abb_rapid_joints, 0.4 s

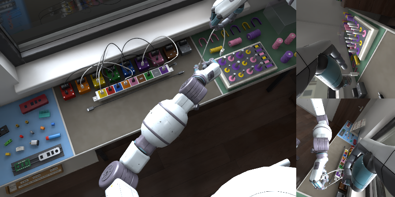R joints 118 65 -105 94 131 -74 -66, 626 -334 423, -1 0 -100, 0 100 0, 0, tips 23 49 134, 28 64 136, 9 56 78. L joints 43 4 -61 96 12 -47 -34, 627 -313 132, 74 -11 -66, 3 99 -13, 13, tips 21 -35 153, 23 -82 155, 9 -54 93. Torso joints 556. Base. Camera 148 151 1299, 34 -14 -93, -39 -92 0
T_ROB_R: MoveAbsJ [118.1,64.7,-104.9,93.9,131.5,-74.3,-65.7], vmax, fine, tool0;
T_ROB_R: g_MoveTo 0.0;
T_ROB_R: Set_thumb [22.9,49.3,134.0];
T_ROB_R: Set_index [27.8,64.4,136.1];
T_ROB_R: Set_middle [8.9,55.5,78.4];
T_ROB_L: MoveAbsJ [43.4,4.1,-61.1,96.2,12.4,-47.4,-34.2], vmax, fine, tool0;
T_ROB_L: g_MoveTo 12.7;
T_ROB_L: Set_thumb [20.9,-34.7,153.0];
T_ROB_L: Set_index [23.2,-81.7,154.9];
T_ROB_L: Set_middle [8.7,-54.1,92.7];
Set_torso [555.9];
Set_base [0.0,0.0,0.0];

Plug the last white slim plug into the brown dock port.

T_ROB_R: Set_thumb [25.4,60.8,127.4];
T_ROB_R: Set_index [30.6,53.4,129.1];
T_ROB_R: Set_middle [8.9,56.0,79.1];
T_ROB_L: MoveAbsJ [43.8,3.1,-60.8,93.1,12.2,-45.1,-34.2], vmax, fine, tool0;
T_ROB_L: g_MoveTo 5.2;
T_ROB_L: Set_thumb [20.9,-39.7,153.0];
T_ROB_L: Set_index [23.2,-76.7,154.9];
T_ROB_L: Set_middle [8.7,-53.9,92.4];
Set_base [-0.1,-0.2,0.0];
